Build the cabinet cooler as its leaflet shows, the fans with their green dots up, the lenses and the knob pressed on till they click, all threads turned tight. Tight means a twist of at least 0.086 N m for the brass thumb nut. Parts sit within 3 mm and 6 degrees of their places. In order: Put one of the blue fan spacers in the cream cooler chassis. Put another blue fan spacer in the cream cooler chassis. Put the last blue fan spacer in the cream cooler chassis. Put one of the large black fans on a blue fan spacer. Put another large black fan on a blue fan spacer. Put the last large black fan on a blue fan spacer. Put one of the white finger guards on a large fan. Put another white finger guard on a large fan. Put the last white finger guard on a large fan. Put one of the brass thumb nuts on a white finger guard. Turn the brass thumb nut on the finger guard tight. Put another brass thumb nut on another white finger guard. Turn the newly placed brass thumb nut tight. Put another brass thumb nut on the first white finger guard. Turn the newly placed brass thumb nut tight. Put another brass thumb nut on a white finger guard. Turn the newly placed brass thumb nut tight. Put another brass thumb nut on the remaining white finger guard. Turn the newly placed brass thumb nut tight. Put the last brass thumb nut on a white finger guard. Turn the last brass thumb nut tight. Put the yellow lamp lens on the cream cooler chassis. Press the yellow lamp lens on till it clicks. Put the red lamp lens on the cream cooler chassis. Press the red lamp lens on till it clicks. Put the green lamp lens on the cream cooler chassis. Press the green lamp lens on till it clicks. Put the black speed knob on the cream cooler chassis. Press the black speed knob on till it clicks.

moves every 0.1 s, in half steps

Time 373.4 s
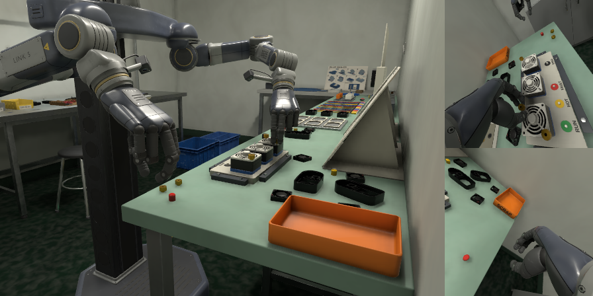C514 R472540373500600500588500453023t515528625i523566626m506566625r490540566l479539559e375510400 L538548465500600500506500600017t515469625i524437626m506437626r490458563l478460558e537482566

L498498503500442500500e485412487
L498498503500442500500r500500502e484422477
L496498502500442500500r500501502l501501501e491460477
L496500502499442502500e501494481
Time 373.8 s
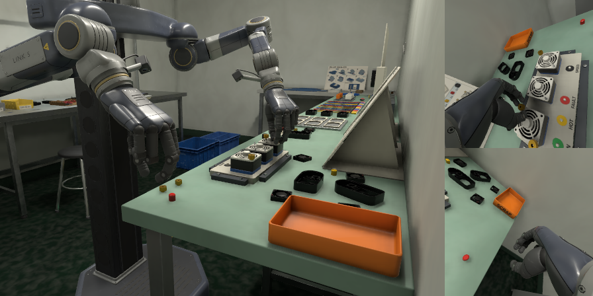C514 R472540373500600500588500453023t515528625i523566626m506566625r491540566l478539559e375510400 L538547465500600501463499593017t515469624i524437626m506437626r490459566l478461559e534467563

L499500502497442501500e507516483
L500498500498436499500
L500498500500422500500
L500498500500408500500
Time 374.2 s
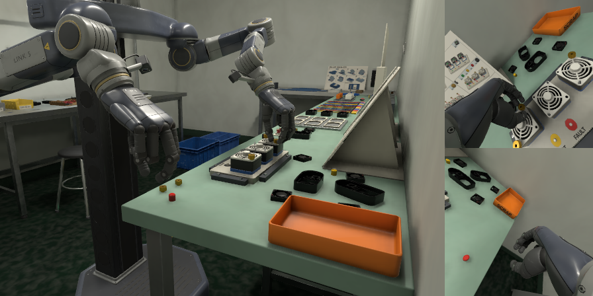C514 R472540373500600500588500453023t515528625i523566626m506566625r490540566l479539559e375510400 L538548465499600500420500560017t515469625i524437626m506437626r490459566l479461560e535469555

L497498501500398500500e494504402
L497498501500392500500
L499498502501390498500e481516393
L498500503502398501500
